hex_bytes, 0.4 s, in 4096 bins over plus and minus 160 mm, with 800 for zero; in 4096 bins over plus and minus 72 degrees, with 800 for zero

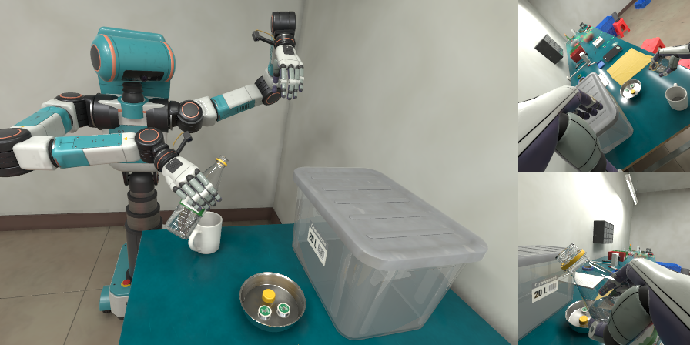R -74 336 598, 72 69 -7, 30 -40 -87, 32, tips 16 24 120, 20 75 123, 4 66 122, -13 74 119, -28 86 105. L 78 105 879, 0 100 0, -24 0 97, 93, tips 15 10 122, 21 -103 119, 4 -105 123, -13 -106 119, -28 -102 98. Camera 541, 5 40 92, 99 -11 0

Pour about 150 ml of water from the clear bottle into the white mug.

5926FA7606DB69E7B1D027ED7F080280C80A7F6800800800800800800800800800800800800800800800000800800800800800800800800800800800800800800800
